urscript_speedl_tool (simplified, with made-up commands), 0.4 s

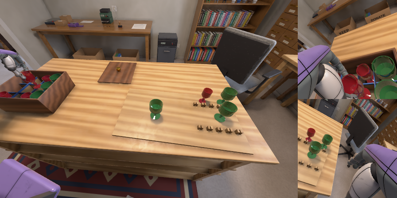R 404 169 39, 0 100 0, 34 0 94, 96, tips 15 -12 123, 21 106 124, 4 106 125, -13 107 122. L -580 296 428, 1 100 1, 38 0 -93, 23, tips 14 -20 124, 15 -72 125, 7 -45 63, -10 -43 56. Base. Head 20 48. Camera 460, 0 74 67, 100 0 0

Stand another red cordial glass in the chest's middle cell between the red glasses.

right: speedl(in_tool([0.000, 0.000, 0.000, 0.00, 0.00, 0.00]), a=5)
right: rq_move(0)
right: set_thumb([0.000, 0.000, 0.000])
right: set_index([0.000, 0.000, 0.000])
right: set_middle([0.000, 0.000, 0.000])
right: set_ring([0.000, 0.000, 0.000])
left: speedl(in_tool([-0.002, 0.000, 0.116, 0.00, 0.00, 0.00]), a=5)
left: rq_move(234)
left: set_thumb([0.000, 0.000, 0.000])
left: set_index([0.000, 0.000, 0.000])
left: set_middle([0.000, 0.000, 0.000])
left: set_ring([0.000, 0.000, 0.000])
set_base([0.000, 0.000, 0.000])
set_head([0.00, 0.00])
